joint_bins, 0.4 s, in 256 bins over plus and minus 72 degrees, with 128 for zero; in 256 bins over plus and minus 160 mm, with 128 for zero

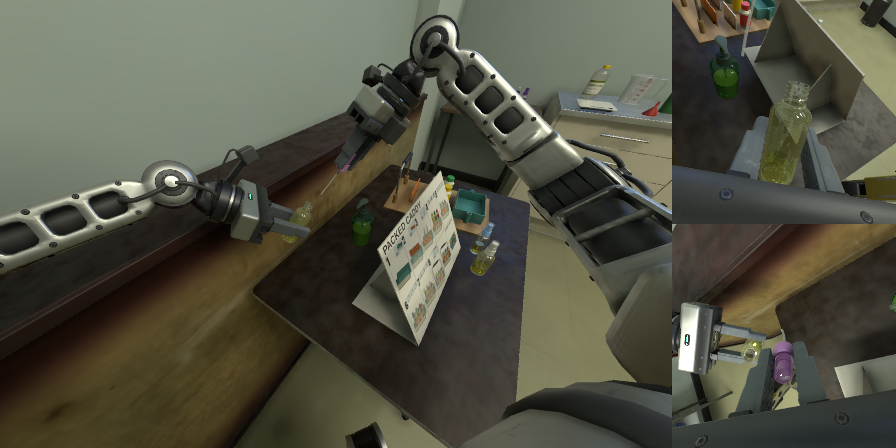R joints 73 47 -44 94 -82 93 -156, 491 -176 332, 16 56 -82, 40 -79 -46, 19. L joints 81 30 -85 95 -66 44 -39, 450 -68 238, -2 -82 -57, -100 1 2, 32. Torso joints 395. Base. Head -19 41. Camera 120 -27 526, 71 -25 -66, -33 -95 0

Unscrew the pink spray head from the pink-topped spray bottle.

118 130 127 105 125 116 140 0 131 108 109 114 102 106 169 1 128 128 128 128 128 128
